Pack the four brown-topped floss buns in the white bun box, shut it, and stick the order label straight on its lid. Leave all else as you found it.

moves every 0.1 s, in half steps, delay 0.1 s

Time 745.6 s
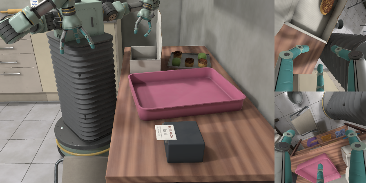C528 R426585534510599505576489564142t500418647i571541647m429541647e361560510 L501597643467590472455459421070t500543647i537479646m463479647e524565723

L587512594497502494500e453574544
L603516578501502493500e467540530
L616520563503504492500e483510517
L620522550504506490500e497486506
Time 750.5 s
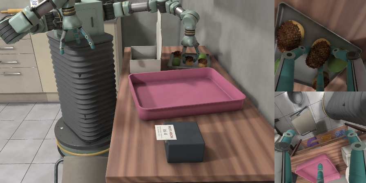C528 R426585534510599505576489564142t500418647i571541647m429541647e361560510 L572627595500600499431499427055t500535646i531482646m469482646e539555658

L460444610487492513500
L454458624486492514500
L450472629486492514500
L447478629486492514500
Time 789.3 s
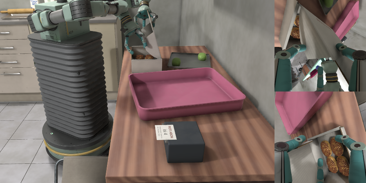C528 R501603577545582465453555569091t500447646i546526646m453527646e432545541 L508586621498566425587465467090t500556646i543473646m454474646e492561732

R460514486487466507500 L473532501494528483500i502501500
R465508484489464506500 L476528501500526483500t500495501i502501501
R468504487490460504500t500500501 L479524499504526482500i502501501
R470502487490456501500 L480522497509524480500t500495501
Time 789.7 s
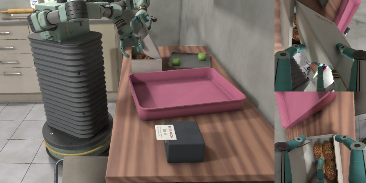C528 R494606574549581468438558553091t500447647i546526646m454527646e427545535 L503592622493563422576453455092t500556646i545473646m454474646e491565735

R470502487493458499500t500499500 L482520496513522482500t500495500i501502500e513488476
R470502487496464499500 L483518494516520484500
R470502487499476501500 L486514497518520490500i500503500
R468502487503488506500 L487514501520518497500
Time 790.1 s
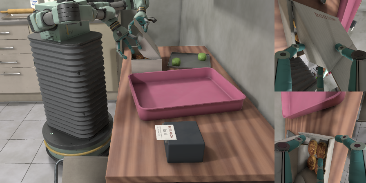C528 R490607572555580477427560534091t500447647i546526646m454527646e420546527 L500595622491568427564448443092t500553647i547472647m454474646e492564733

R466502489507498510500 L490512510525518506500t500497500i499504500
R460500486511504514500 L493510516528518511500
R443494488511506511500 L494504514523512511500i499502500
R426482497508506509500 L494502508513506507500i499499500
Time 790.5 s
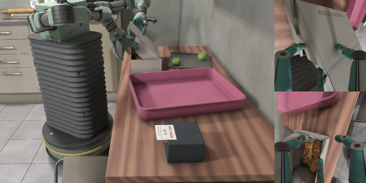C528 R484608570552583482423555532091t500446647i546526646m454527646e415547523 L499598624483577438557457430090t500553647i547475647m454474646e494561728

R419456521511514506500 L492502503
R425430546516522507500 L490506501t500497500i500498500
R446414568521530510500 L487510501i500499500
R466410579524534510500 L487514501
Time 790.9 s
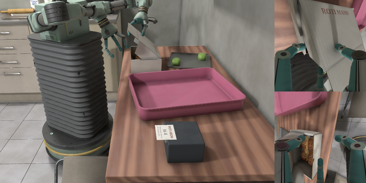C528 R472602573547587485424549542091t500446647i546526646m454527646e411543521 L498599625479579443557462427090t500553647i546474647m454474646e495560727

R487410581525536511500 L487514501
R497414582527536510500 L487514501
R510422581527536510500 L489510500
R521432581525534511500
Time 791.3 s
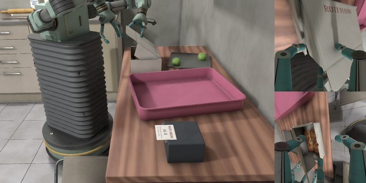C528 R468587587539591489432537564091t500446647i546526646m454527646e416534529 L496601625479579443557462427091t500553647i546473647m454474646e495561727

R542454579524530510500 L496500499
R558476575521526510500
R559504557518522510500
R548522537517520511500
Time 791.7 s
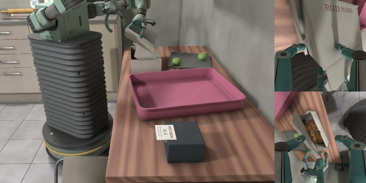C528 R474578601531595496444522580091t500446647i546526646m454527646e425531541 L496602625479579443557462427091t500553647i546473647m454474646e495562727

R520538517511514509500
R494548506
R476550499 Lt500498500
R472546497
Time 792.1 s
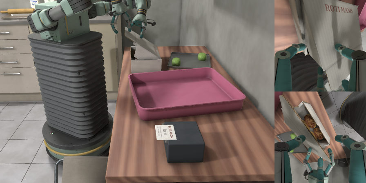C528 R479584606525597500451513586091t500446647i546526646m454527646e431537545 L496602625479579443557462427090t500553647i546473647m454474646e495562727

R477528497
R486514500 Lt500501500
R494502500 Lt500502500
hold
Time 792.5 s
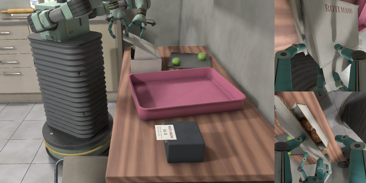C528 R476590606526597500451513586091t500446647i546526646m453527646e431541542 L496602625479579443557463427089t500552647i546473647m454474646e495562727

Rm501500500
hold
hold
Rm501500501
L496498499
hold
hold
Rm501500500
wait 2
R489514497500496500500 L500492528t500508500i507496500m493495500
R480532497500494500500 L504486552t500517500i515491500m486491500
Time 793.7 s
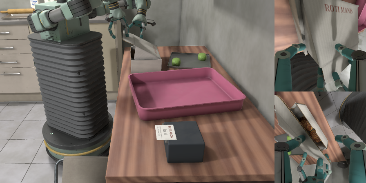C528 R476590606526597500451513586091t500446647i546526646m454527647e431541542 L495602625479579443557463427091t500553647i546473647m454474646e495562727

R469560497 L521480550497504497500t500517500i516490500m484490500
R465578498 L541478521494508494500t500514500
R466594497 L569478490489514491500
R472598497m502501499 L586482473486518489500
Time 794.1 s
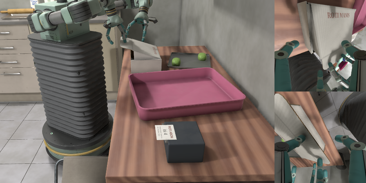C528 R471601606526597501449513585091t500446647i546526646m453526647e431547540 L500599632479578442554460426129t500573647i562464647m438464647e492562733

R480584497 L591494458482520484500
R489566500m503501499 L582506447480522483500t500499500
R494548500m503501500 L568520430479522484500e534520427
R499540501 L554530421479522484500e533522422
